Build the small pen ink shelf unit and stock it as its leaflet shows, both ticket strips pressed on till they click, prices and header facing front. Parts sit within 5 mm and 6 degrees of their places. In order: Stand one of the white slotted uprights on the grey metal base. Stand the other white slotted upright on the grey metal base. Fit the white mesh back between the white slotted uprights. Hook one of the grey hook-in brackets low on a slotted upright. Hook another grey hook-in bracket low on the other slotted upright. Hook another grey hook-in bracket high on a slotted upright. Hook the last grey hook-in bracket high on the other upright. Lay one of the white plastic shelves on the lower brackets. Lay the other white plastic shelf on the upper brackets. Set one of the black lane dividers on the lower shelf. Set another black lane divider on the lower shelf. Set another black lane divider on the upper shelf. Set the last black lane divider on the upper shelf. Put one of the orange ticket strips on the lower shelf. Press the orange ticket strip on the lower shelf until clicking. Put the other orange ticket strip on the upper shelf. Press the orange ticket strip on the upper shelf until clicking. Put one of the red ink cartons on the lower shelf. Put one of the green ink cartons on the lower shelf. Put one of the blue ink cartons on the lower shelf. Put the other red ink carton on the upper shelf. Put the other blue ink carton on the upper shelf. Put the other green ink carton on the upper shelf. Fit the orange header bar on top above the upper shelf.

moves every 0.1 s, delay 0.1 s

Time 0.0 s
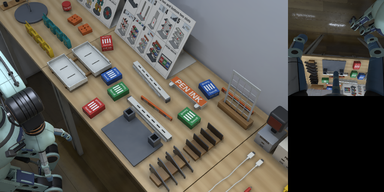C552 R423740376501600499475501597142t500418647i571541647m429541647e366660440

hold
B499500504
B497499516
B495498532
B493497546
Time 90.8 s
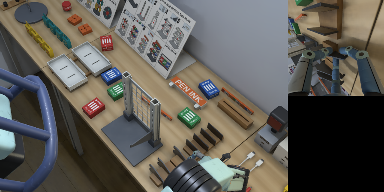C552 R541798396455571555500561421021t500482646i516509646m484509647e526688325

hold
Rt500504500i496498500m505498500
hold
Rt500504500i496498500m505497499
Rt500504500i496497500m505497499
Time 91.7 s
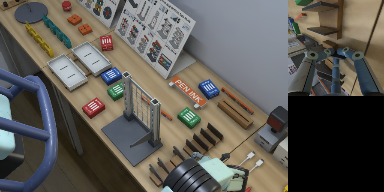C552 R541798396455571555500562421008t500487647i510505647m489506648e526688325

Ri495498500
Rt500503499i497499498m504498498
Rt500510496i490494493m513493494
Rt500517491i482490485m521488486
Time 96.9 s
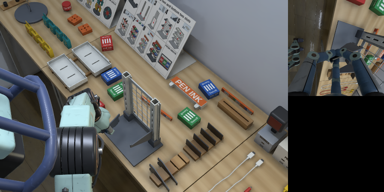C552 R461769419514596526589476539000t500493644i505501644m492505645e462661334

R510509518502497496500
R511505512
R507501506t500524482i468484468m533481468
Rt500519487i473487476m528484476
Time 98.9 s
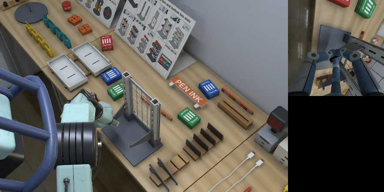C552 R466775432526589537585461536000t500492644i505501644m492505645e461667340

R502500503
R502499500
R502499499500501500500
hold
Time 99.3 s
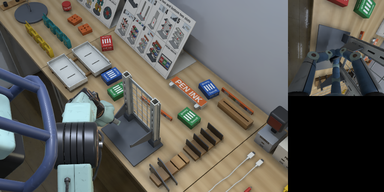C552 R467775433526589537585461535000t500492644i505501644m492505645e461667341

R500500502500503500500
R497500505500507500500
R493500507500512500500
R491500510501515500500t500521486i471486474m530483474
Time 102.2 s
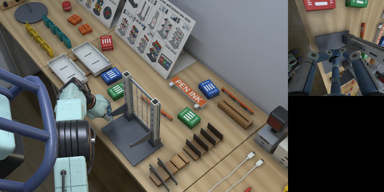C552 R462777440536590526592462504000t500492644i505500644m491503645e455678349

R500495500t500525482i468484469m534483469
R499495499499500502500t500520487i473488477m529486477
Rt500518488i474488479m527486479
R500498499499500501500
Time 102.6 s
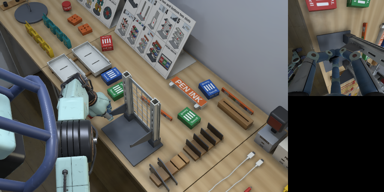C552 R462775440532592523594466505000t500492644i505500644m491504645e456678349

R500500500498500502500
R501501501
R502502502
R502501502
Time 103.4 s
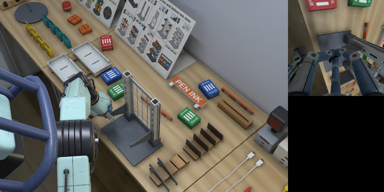C552 R463776440531593521594468506000t500492644i505500644m491503645e457679350

R500503500501500499500
R500503500
Rt500522485i471486474m531485474
Rt500520486i473487476m529486476
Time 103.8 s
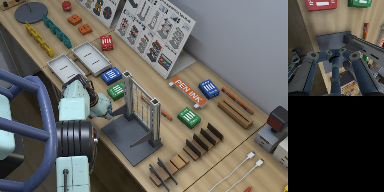C552 R463777440532592523594466506000t500492644i505500644m491503645e456679350

Rt500523484i470486472m532484472
Rt500526481i467484467m535482467
R501501500500500499500t500521486i472487476m529485476
Rt500507496i489495493m511494493
R501501501500500500500t500499500i501500500m499500500
Rt500497500i503502500m497502500
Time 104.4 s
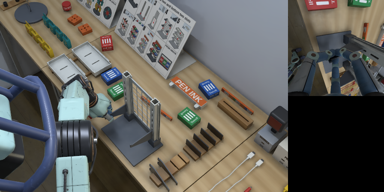C552 R463777440533592523594465505001t500491644i505500644m490503645e456679350

Rt500495500i504503500m497503500
Rt500495501i507506501m496504500
Rt500495502i508507502m496505501
Rt500496502m497503501
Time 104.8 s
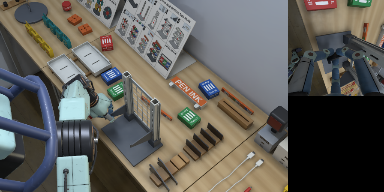C552 R463778440532592523594466505012t500485645i511504645m486507646e456680350

R499499499
R498494498i501502500
R496489498t500499500
R495485497i500501500
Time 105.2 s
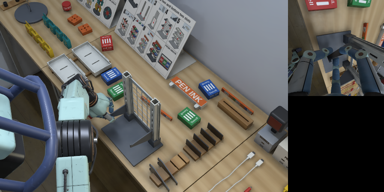C552 R463777440532592523594466506019t500482647i516508646m484509646e456679350

R494483496
R495485496
R496489497
R498495499
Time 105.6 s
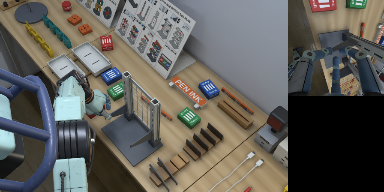C552 R460769438532592523594466505020t500482647i516509646m484509646e455675347

R499498500
hold
hold
R502497493499502502500
R504493485498505505500
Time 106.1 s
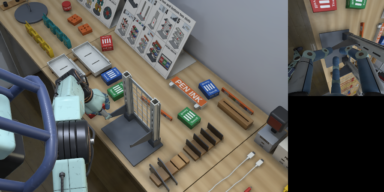C552 R460768438532592523594466505020t500482647i516509646m484509646e455674346

R507489475497508509500
R509488466496511512500
R513489455494515516500
R518493448493518519500
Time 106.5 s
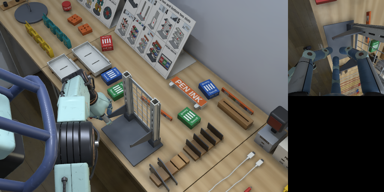C552 R462765427523596516597477496020t500482647i516509646m484509646e460667340

R524500446493520521500
R529506446494522522500
R536510450495523521500
R543512454496525521500
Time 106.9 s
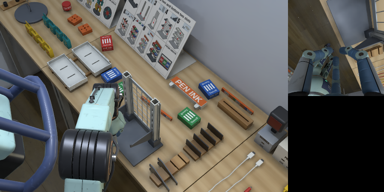C552 R472764404496600505595505468020t500482647i516509646m484509646e472656328

R549511460499526521500
R552510466501527520500
R554512472503527520500
R554515477505527519500
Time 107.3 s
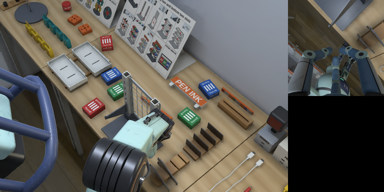C552 R489769388470595509574529439020t500482647i516509646m484509646e487654319

R555519480507526517500
R552522483507525515500
R546524487507522512500
R539523490507519509500
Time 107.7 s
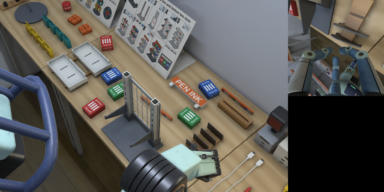C552 R516777378452580535529552420020t500482647i516509646m484509646e506661315

R529522494506516506500
R520522497504512504500
R509518501502507502500
R501514504501504500500
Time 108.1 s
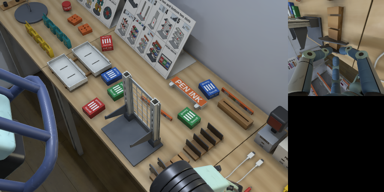C552 R530786376454571553503561421020t500482647i516509646m484509646e519670314

R499508503
R499502501
hold
hold
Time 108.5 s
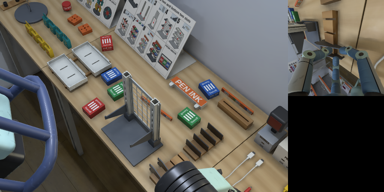C552 R530790377456570555500562421020t500482647i516509646m484509646e520673315

R498505505500500501500
R496510509
R494514511
R492515512
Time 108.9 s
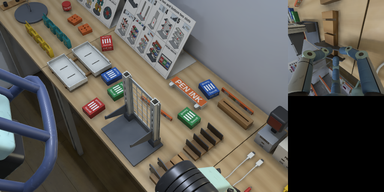C552 R529792379455570555499562421020t500482647i516509646m484509646e521674317

R492512511
R494509507
R498504503
hold
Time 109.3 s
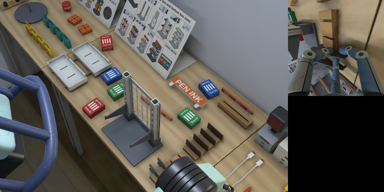C552 R526798384455570555499562421020t500482647i516509646m484509646e521678321

R500500500
Rt500505500i496498500m504498500
hold
Rt500505500i496498500m504498500
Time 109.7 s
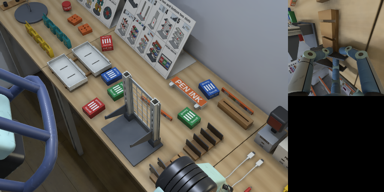C552 R526798384455570555499562421017t500484647i514508646m485508647e521678321

Rt500505500i496498500m504498500
Rt500505500i496498500m505498500
Rt500505500i496497500m501500500
R500501500t500500499i496497500m500500499
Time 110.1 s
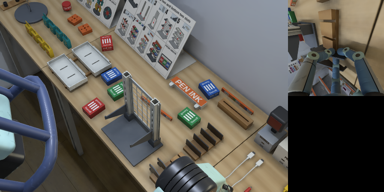C552 R526798384455570555499562421009t500488647i510506647m488507647e521678321

Rt500499499i496497500
Ri495498500
Rt500505498i496498497m505497497
Rt500508497i494497495m509495496
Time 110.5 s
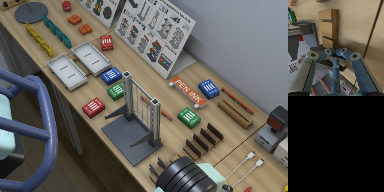C552 R526798384455570556499562421006t500488647i506503647m488507647e521678321

Rt500509497i494497495m510495496
Rm510495495
Rt500509496i493497496m510494495
Rt500510495i492497495m511493493
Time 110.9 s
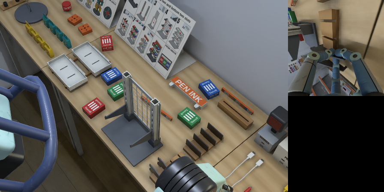C552 R526798384455570556499562422003t500490647i505502645m489507646e521678321

Ri491496495m512492493
Rt500511494i490496494m513492492
Rt500512494i489495494m514492492
Ri488495493m515491491
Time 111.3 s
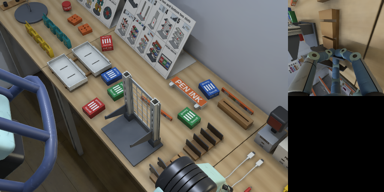C552 R526798384455570556499562422001t500491646i505502645m489506646e521678321

Rt500512494i487493491m516491490
Rt500512493i486493490m517490489
R500496500t500513493i485492490
R500489500t500507496i492496495m510494494
R500481501t500505498i495498497m507496496
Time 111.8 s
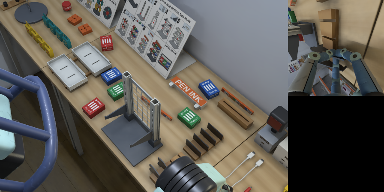C552 R526797384455570555499562421000t500492646i504502645m490506646e521678321

R500474501t500503498i497499498m505497497
R500471500501500501500t500502499i498500499m504497498
R500471499502499502500i498500499m504497498
R501471499504500503500
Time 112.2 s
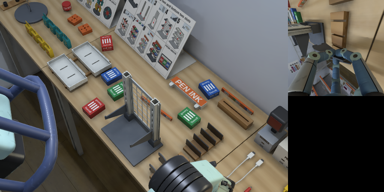C552 R526787384455570556499562422002t500491646i505502645m489507646e517671318

R501471500505500504500t500502499i499500499m504498498
R501473500507500506500i499500500m503499499
R501476500510500508500t500501499
R501480500510500508500i499500500m502498499
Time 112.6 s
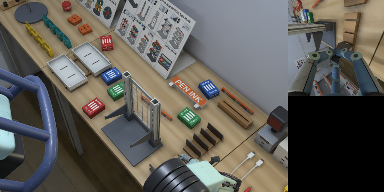C552 R526775384452564560496567425003t500491646i506503645m489506646e515666313

R501486499508500507500t500501500
R500492499505500504500
R500497500502500502500
Ri499500500
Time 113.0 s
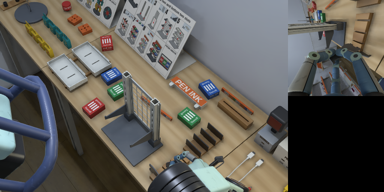C552 R526767383446551567489575434004t500490646i506503646m488507647e517666311

Rm502499499
hold
R498498502500498498500t500506497i493496496m509495496
R494494505499495494500t500514492i483491488m518489488
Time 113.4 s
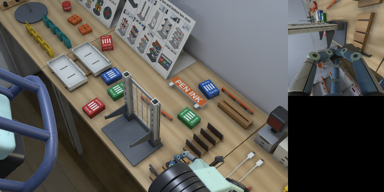C552 R526767384445550567488575435004t500491647i506503646m488507647e517667311

R489488508497491489500t500522486i475486479m528484479
R484482511496486483500t500522485i474485477m529483477
R481478513496482478500
R480477513496480474500
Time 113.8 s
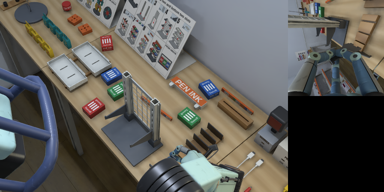C552 R522763386445558560504574433000t500493645i505502645m490505646e510661312

R480477512497479473500t500523483i471484473m531482473
R481479509497479473500t500526481i468482469m534481469
R482482507498478472500t500521485i473485476m529484476
R482485505498478473500t500522485
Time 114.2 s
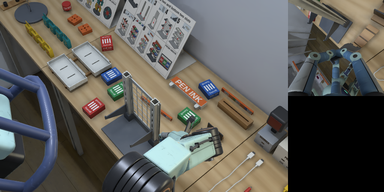C552 R513753391460583540557556440000t500494645i505502645m491505646e494652310

R482489504498477474500
R483492503498477474500t500524482i470483471m532482471
R482493503498476474500t500520486i475486478m528484478
R480494502499476474500t500522485i473485476m529483476
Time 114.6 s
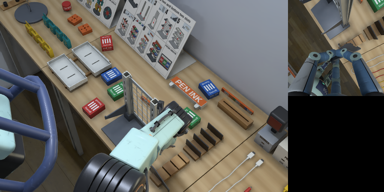C552 R506748393485595528590525465000t500494645i505502645m491505646e483646306

R479496501500476475500t500521486i474485477m528484477
R478497500501475476500t500523483i471484473m531482473
R478497500502475477500t500520486i475486478m528484478
R478497501503474478500t500523484i471484474m531483474
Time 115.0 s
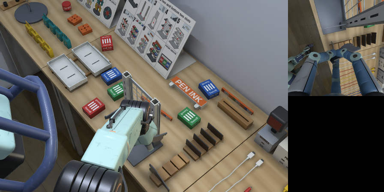C552 R498746393510596527600491496000t500494645i505502645m490505646e475643302

R481496503503475481500t500526481i469482469m534481469
R486496506503477484500t500528478i466481464m536479464
R494497509502483489500
R504499510501491494500t500526480i468482468m534481468
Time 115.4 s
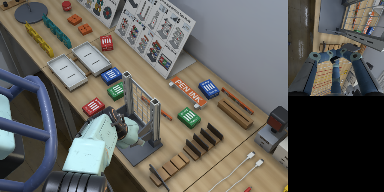C552 R489744395527587541584458535000t500494645i505502645m491505646e470641298

R507500507501496497500t500521485i473485476m529484476
R504499503t500520487i475486478m527485478
hold
hold
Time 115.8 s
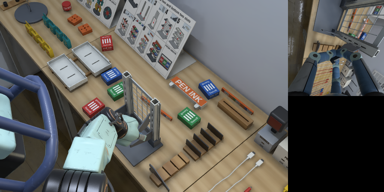C552 R490744398529585544578452541000t500494645i505502645m491505646e471642299

hold
R500500504502501500500
R500500507503502500500
R501499508503502499500
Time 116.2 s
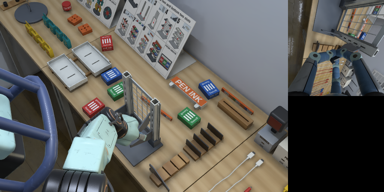C552 R490744399529584545578452540000t500494645i505502645m491505646e471642299

R502499508503502499500
R503500505
R503500502
R502500500
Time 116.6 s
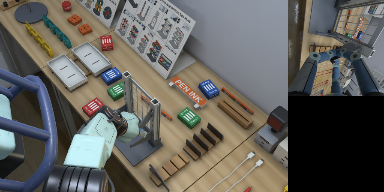C552 R491744402531583547579450536000t500494645i505502645m491505646e471642301

R502500499
R501500500500501500500
R500500501500503500500
R496500505500507500500
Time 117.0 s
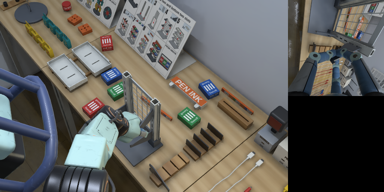C552 R492744402531583547579450536000t500494645i505502645m491505646e471642301

R493499508500512500500
R491499510500515499500
R491500510500515499500
R492500511501515500500
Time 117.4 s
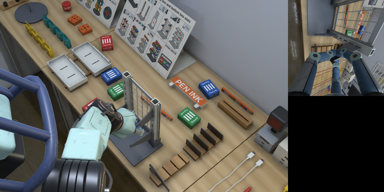C552 R490743405538583541584450523000t500494645i505502645m491505646e469644306

R494500510501513500500
R496500506500508500500
hold
hold
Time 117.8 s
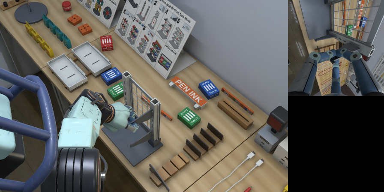C552 R487744408545583535586450508000t500494645i505502645m491505646e467647313

hold
R500501500499500501500
R500501500498500502500
R502501501
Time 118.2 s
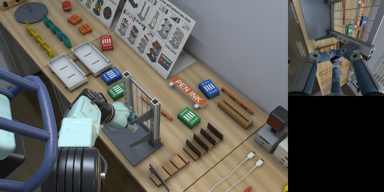C552 R487744408544583534587451507000t500494645i505502645m491505646e467647313

R503501502
R502502502
R500503501
R500504500501500499500
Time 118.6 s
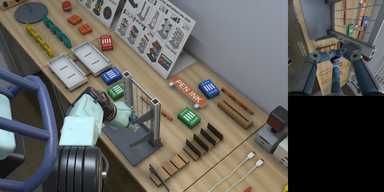C552 R488744409543584533587452508000t500494645i505502645m490505646e467647314

R500504500
R500503500501500499500
R500502500
hold
